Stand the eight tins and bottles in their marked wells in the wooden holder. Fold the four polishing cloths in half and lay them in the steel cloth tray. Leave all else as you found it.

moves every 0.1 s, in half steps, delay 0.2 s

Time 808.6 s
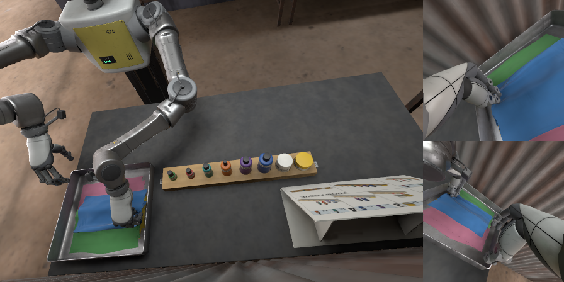C560 R356655320500600496506496400069t512508634i525593635m507593635r489594632e273595379 L410682284499600507493493600000t517458636i526448635m507445637r489449631e459639380

Lt503478492i497509496m499508495
Lt503477492i496510496
Lt503478492
Lt502479492
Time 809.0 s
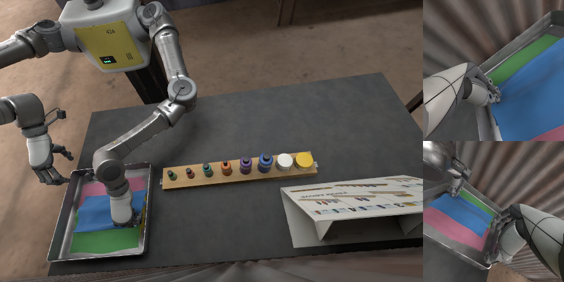C560 R356655320500600496506496400069t512508634i525593635m507593635r489594632e273595379 L410682284499600507493493600000t517456635i526448635m507445637r489449631e459639380

Lt502479492i498512495
Lt502479492
Lt502479492
Lt502479492i496510496
Lt502479492m499509496
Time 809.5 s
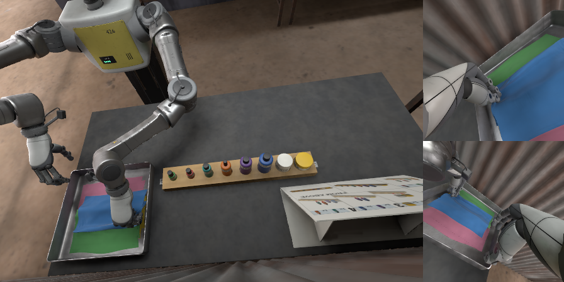C560 R356655320500600496506496400069t512508634i525593635m507593635r489594632e273595379 L410682284499600507493493600000t517455635i526448635m507444637r489449631e459639380

Lt502479492
Lt502479492
L500498500t502479492
L501496496498500499500t502479492
L502494494496500499500t502479492
L501494491496500499500t502479492
L501496491496500499500t502479492
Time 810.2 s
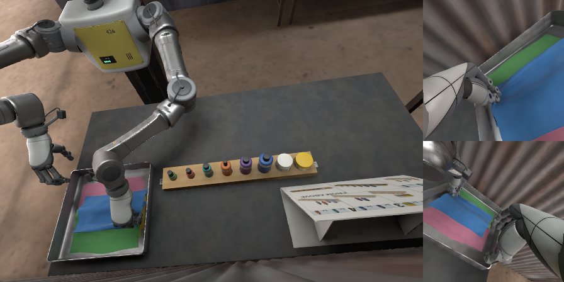C560 R356655320500600496506496400069t512508634i525593635m507593635r489594632e273595379 L410682284499600507493493600000t517455635i526448635m506445637r489449631e459639380

L501496491496500499500t502479492
L502498490496500499500t502479492
L502498487496500499500t502479492
L500500486496500499500t502479492
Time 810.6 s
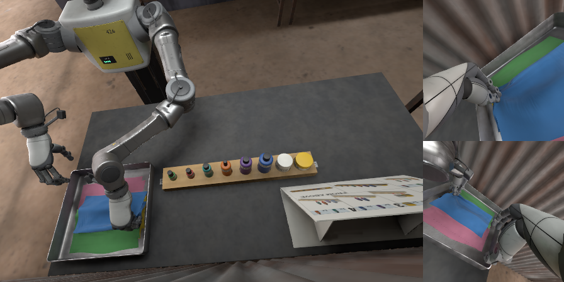C560 R356655320500600496506496400069t512508634i525593635m507593635r489594632e273595379 L411681281500600504493496600000t517455635i526448635m506445637r489449631e458639380

L500500486t502479492
L501500488497500500500t502479492
L503498492497500500500t502479492
L502498497497500500500t502479492
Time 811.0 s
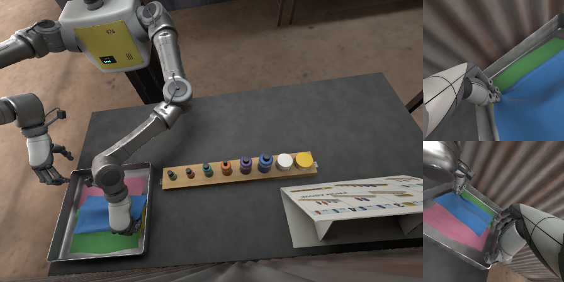C560 R356655320500600496506496400069t512508634i525593635m507593635r489594632e273595379 L411682277500600502493498600000t517455635i526448635m506445637r489449631e455638379

L501498498t502479492
Lt502479492
Lt502479492
Lt502479492
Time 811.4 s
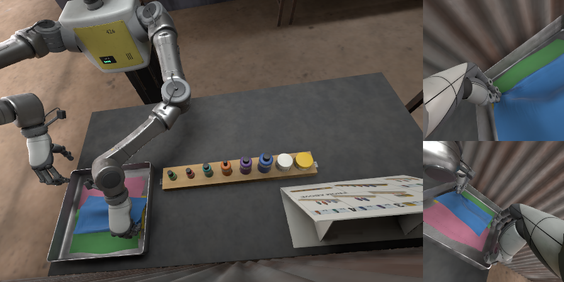C560 R356655320500600496506496400069t512508634i525593635m507593635r489594632e273595379 L411682275500600500493500600000t517455635i526448635m506445637r489449631e454638379

Lt502479492
Lt502479492
Lt502481492i496509496m500507496r500499500
Lt501490496i498502499m500502497r500495501
Lt500501498i499495500m500496498r500491501
Lt499505499i501491501m500493499r500491500
Lm500493500r500494500
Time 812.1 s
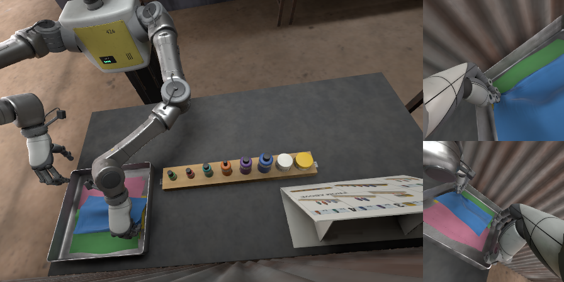C560 R356655320500600496506496400069t512508634i525593635m507593635r489594632e273595379 L411682275500600500493500600000t517456635i525448635m507444636r489446631e454638379

Li500493500m500496501
Lm500499500
hold
L499498502t500503500i500497500m500498500r500497500
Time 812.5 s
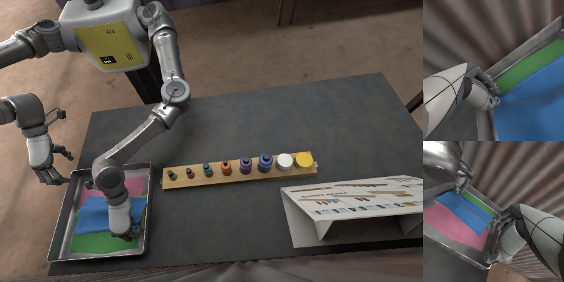C560 R356655320500600496506496400069t512508634i525593635m507593635r489594632e273595379 L411682275500600500493500600006t517461634i525439636m506438636r489438632e454639379

L500498500
L498498499r500497500
Lt499504500i500496500m500496500r500496500
L500498500t500502500i500498500m500498500r500497500
L500498497t499505500i500495500m500495500r500495500
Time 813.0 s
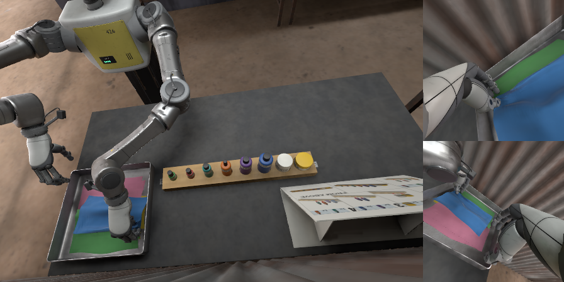C560 R356655320500600496506496400069t512508634i525593635m507593635r489594632e273595379 L411682275500600500493500600011t516463634i525436636m506436636r489435632e453638378

L500496497t500501500i500498500m500498500r500498500
L501496496t499504500i500495500m500496500r500496500
L502496494t500501500i500499500m500499500r500499500
L500496493t499505500i500496500m500496500r500496500
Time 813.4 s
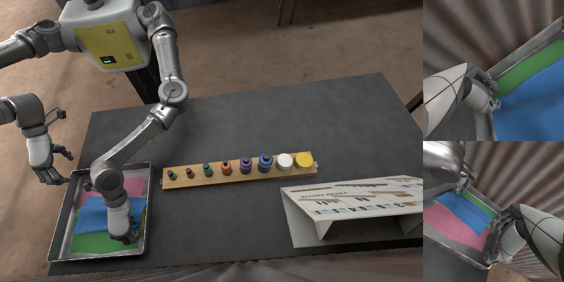C560 R356655320500600496506496400069t512508634i525593635m507593635r489594632e273595379 L410682274500600500493500600020t516467634i525431636m507431635r489431632e452638378

L499496492498500499500t500502500i500499500m500498500r500499500
L500496490497500500500t499505500i500495500m500495500r500496500
L504494488496500499500t500501500i500499500m500499500r500499500
L503490485496500499500t499504500i500496500m500496500r500496500
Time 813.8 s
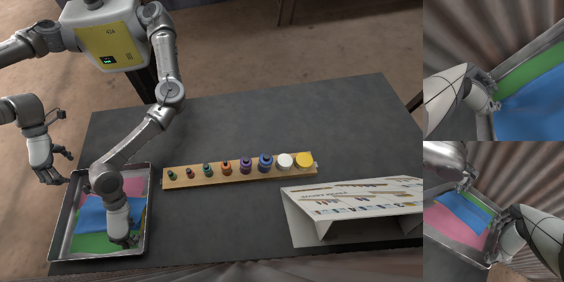C560 R356655320500600496506496400069t512508634i525593635m507593635r489594632e273595379 L410681272500600500494500600027t515471634i525428636m507428635r489427632e449637377

L502486487494500501500t500501500i500499500m500499500r500498500
L500478493t499504500i500496500m500496500r500496500
L503470500t500501500i500499500m500499500r500499500
L505464503498500499500t499504500i500496500m500496500r500496500
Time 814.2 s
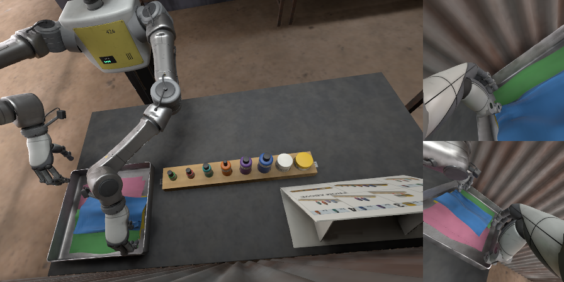C560 R356655320500600496506496400069t512508634i525593635m507593635r489594632e273595379 L411680268500600497494503600033t515474634i525425636m507424636r489424632e446636376

L506460512t500501500i500499500m500499500r500499500
L507458522t499505500i500496500m500496500r500496500e525482506
L510456534t500501500i500499500m500499500r500499500
L512456542t499504500i500496500m500496500r500496500
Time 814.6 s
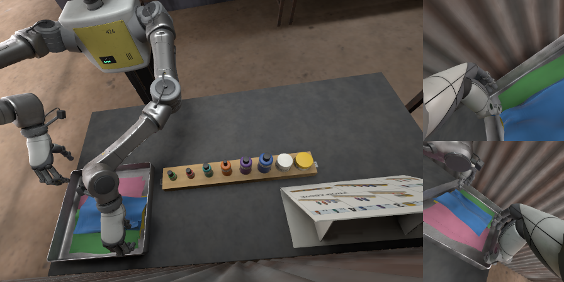C560 R356655320500600496506496400069t512508634i525593635m507593635r489594632e273595379 L411673268501600496494504600039t514477634i525421636m507421636r489421632e448633376

L512458545t500501500i500499500m500499500r500499500
L513458548t499504500i500496500m500496500r500496500
L514462554t500501500i500499500m500499500r500499500
L518470561t499504500i500496500m500496500r500496500
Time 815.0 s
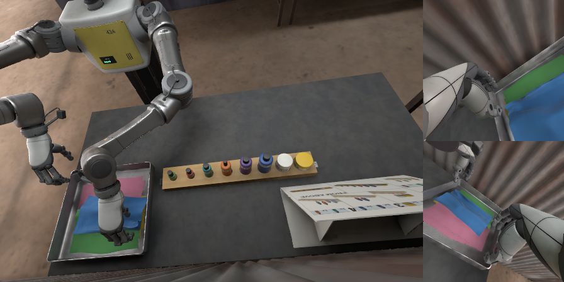C560 R356655320500600496506496400069t512508634i525593635m507593635r489594632e273595379 L413664275501600495493505600046t514480634i525418636m507418636r488418632e459630378

L521478568t500501500i500499500m500499500r500499500
L523484575t499504500i500496500m500496500r500496500e558498526
L524488578t500501500i500499500m500499500r500499500
L526488579t499504500i500496500m500496500r500496500
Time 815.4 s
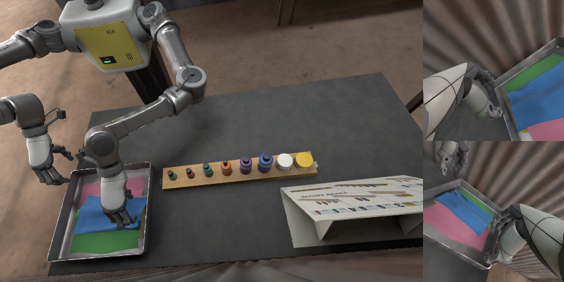C560 R356655320500600496506496400069t512508634i525593635m507593635r489594632e273595379 L416658286501600495493505600051t513483634i525416636m507415636r488415632e471630383

L524488578t500501500i500499500m500499500r500499500
L522488574t499505500i500496500m500496500r500496500
L517490563t499506500i500494500m500494500r500494500
L514492546
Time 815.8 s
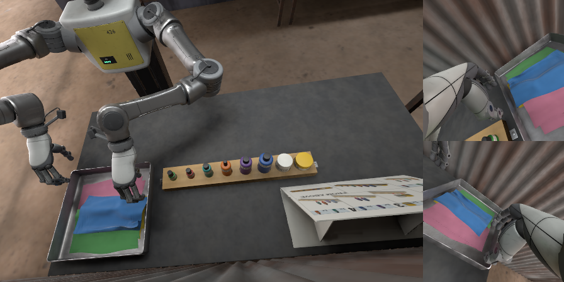C560 R356655320500600496506496400069t512508634i525593635m507593635r489594632e273595379 L422655304501600495493505600058t513486634i525412636m507412636r488412632e484631391

L508494527
L504498512
hold
hold
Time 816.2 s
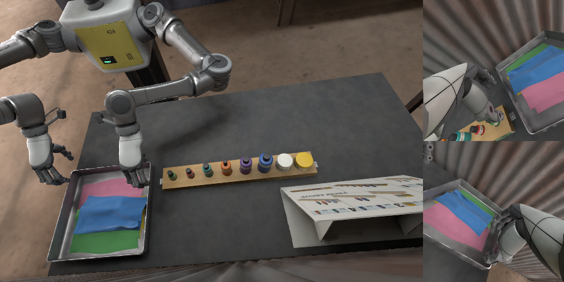C560 R356654320500600496506496400069t512508634i525593635m507593635r489594632e273595379 L425653314500600495493505600069t512491634i525407636m507406636r488406632e491631395

hold
R500494507t500497500i500503500m500504500r500504500 L496494509t500503500i500497500m500497500r500497500
R498492513t500499500i500502500m500502500r500502500 L495492518
R495486521t499496500i500505500m500505500r500505500 L492486529t499505500i500495500m500495500r500495500
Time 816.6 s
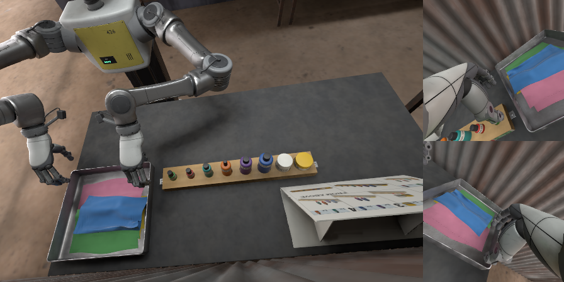C560 R356655320500600496506496400069t512508634i525593635m507593635r489594632e273595379 L425653315500600496494504600069t512492634i525406636m507406636r488406632e491631395

R494482530t500498500i500502500m500501500r500501500 L489482541m500497500r500497500
R494476537t499495500i500505500m500504500r500504500 L486478551t499505500i500495500m500495500r500495500e508488506
R491474540t500498500i500502500m499502500r500502499 L484476557i500497499e510484507
R492472543t499495500i500505500m499505500r500505499 L482474561t499506499i500495499m500494499r500494500
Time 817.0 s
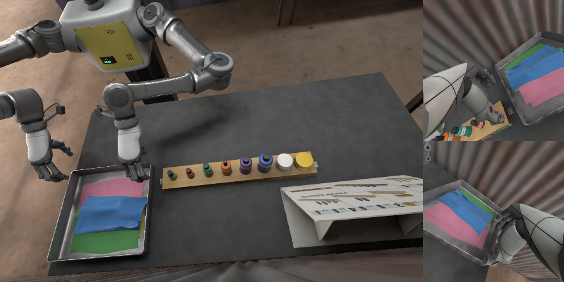C560 R355652324500600496507496400077t511505634i525597635m507598635r488598632e271593380 L424651320500600496493504600079t511496634i525401636m507401636r488401632e492630396

R492474543t500498500i500502500m500502500r500502500 L482476561t500503500m500497500r500497500
R493474541t499495500i500505500m500505500r500505500 L483476559t499506500i500494500m500494500r500494499
R493474541t499494500i500507500m500507500r500507500 L483474559t499504500i500495500
R493474539 L487476554
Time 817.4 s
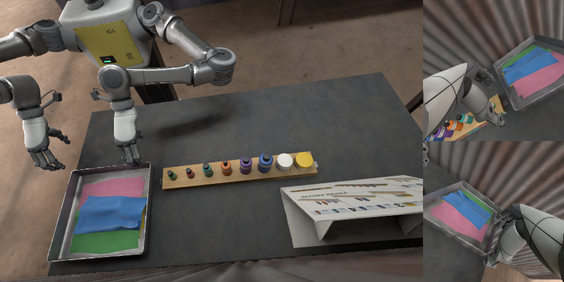C560 R354647333500600495506495400086t510500634i525602635m506602635r488602631e267589383 L420646333500600495493505600090t510502634i525396635m507396635r488395632e494627398

R494478533e498494506 L487480547e505472503
R496486524t500499500e494496505 L492486533e507464505
R497492515 L493490520e507468505
R498494506 L496494512e502488501
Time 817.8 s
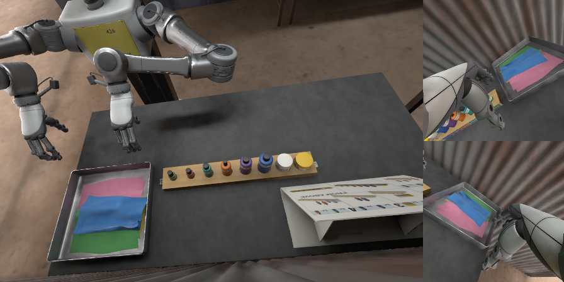C560 R352642340500600496506496400099t509494634i525609635m506608635r488609631e265586386 L417642344500600495493505600099t509506634i525391635m507392635r488391631e496623399

Le498500499
R500498503
hold
hold
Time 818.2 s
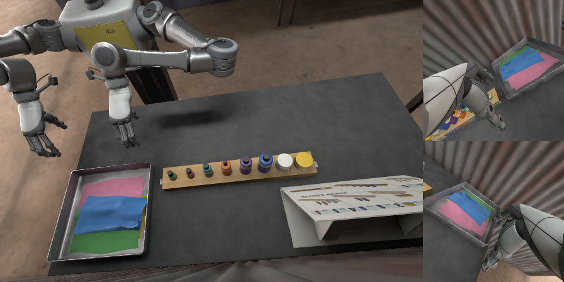C560 R352641342500600496506496400099t509494634i525609635m506608635r488609631e264585387 L417641347501600496494504600099t509506634i525391635m507392635r488391631e496619399

hold
hold
hold
hold
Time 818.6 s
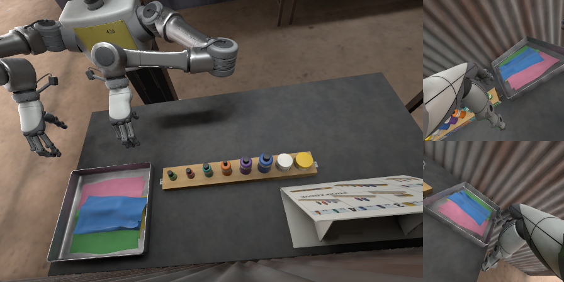C560 R352641342500600496506496400099t509494634i525609635m506608635r488609631e265585387 L417641347501600496494504600099t509506634i525391635m507392635r488391631e496619399

hold
hold
hold
hold
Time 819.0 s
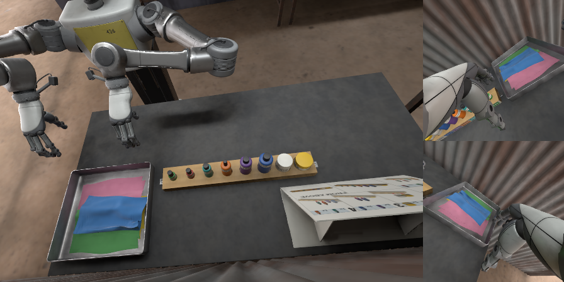C560 R352641342500600496506496400099t509494634i525609635m506608635r488609631e265585387 L417641347501600496494504600099t509506634i525391635m507392635r488391631e496619399

done
